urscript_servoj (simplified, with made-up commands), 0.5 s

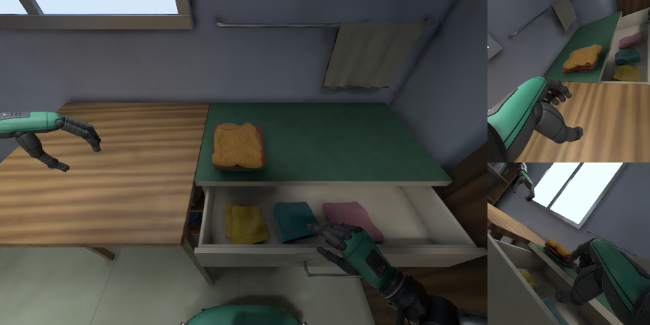R joints 15 89 -77 128 64 49 -22, 305 -173 823, 58 52 -63, 47 43 77, 38, tips 15 10 124, 15 83 126, 7 43 74, -10 40 66, -21 39 60. L joints 35 96 -36 99 141 -56 -59, 445 375 962, 0 -26 -97, -65 74 -20, 60, tips 15 -9 125, 21 -84 125, 4 -84 125, -13 -84 121, -28 -87 109. Torso joints 238. Base. Head 0 41. Camera 140 0 1286, 66 0 -75, 0 -100 0
right: servoj([0.2647, 1.5519, -1.3502, 2.2344, 1.1124, 0.8609, -0.3924])
right: rq_move(155)
right: set_thumb([0.015, 0.010, 0.124])
right: set_index([0.015, 0.083, 0.126])
right: set_middle([0.007, 0.043, 0.074])
right: set_ring([-0.010, 0.040, 0.066])
right: set_little([-0.021, 0.039, 0.060])
left: servoj([0.6049, 1.6800, -0.6275, 1.7306, 2.4599, -0.9824, -1.0335])
left: rq_move(97)
left: set_thumb([0.015, -0.009, 0.125])
left: set_index([0.021, -0.084, 0.125])
left: set_middle([0.004, -0.084, 0.125])
left: set_ring([-0.013, -0.084, 0.121])
left: set_little([-0.028, -0.087, 0.109])
set_torso([0.238])
set_base([0.000, 0.000, 0.0000])
set_head([-0.0010, 0.7197])

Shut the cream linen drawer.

right: servoj([0.0813, 1.4581, -1.4908, 2.1604, 1.2119, 1.3118, -0.6479])
right: set_thumb([0.015, 0.011, 0.124])
right: set_index([0.015, 0.082, 0.126])
right: set_little([-0.021, 0.039, 0.059])
left: servoj([0.6048, 1.6799, -0.6271, 1.7308, 2.4590, -0.9824, -1.0328])
left: rq_move(96)
left: set_thumb([0.015, -0.010, 0.125])
left: set_little([-0.028, -0.086, 0.109])
set_head([-0.0020, 0.7204])
